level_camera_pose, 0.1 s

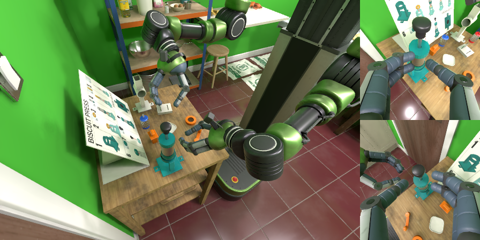R -36 348 379, -12 66 -74, -98 5 20, 39, tips 0 -29 144, 12 28 146, -12 27 146. L 27 429 299, -78 55 30, 35 0 94, 18, tips 0 18 144, 12 -17 146, -12 -17 146. Base. Camera 662, 1 76 66, 100 -1 0
R491587345488566426402505520039t500500500i500500500m500500500 L507607325422555530535500594018t500500500i500500500m500500500 B500500500

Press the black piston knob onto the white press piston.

R492581357478565427405503531047t500496501i500503500m500505500 L516600321422555530535500594031t500506502i500494500m500494501
